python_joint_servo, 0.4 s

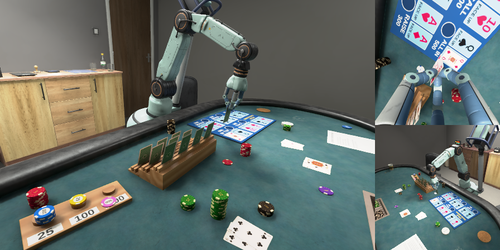R joints 2 6 98 1 73 1, 409 -11 911, -17 1 -99, 98 -4 -17, 0, tips 0 -8 147, 7 5 147, -7 5 147. Torso joints 94. Base. Camera 774 -858 1148, -55 76 -35, 80 60 5
arm.servo_j([0.030, 0.106, 1.709, 0.010, 1.276, 0.009])
arm.gripper.move(0.000)
arm.move_thumb(0.000, -0.008, 0.147)
arm.move_index(0.007, 0.005, 0.147)
arm.move_middle(-0.007, 0.005, 0.147)
torso.move(0.094)
base.move(0.000, 0.000, 0.000)

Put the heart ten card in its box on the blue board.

arm.servo_j([-0.163, 0.231, 1.604, 0.023, 1.316, 0.221])
arm.move_thumb(0.000, -0.005, 0.145)
arm.move_index(0.003, 0.002, 0.145)
arm.move_middle(-0.003, 0.002, 0.145)
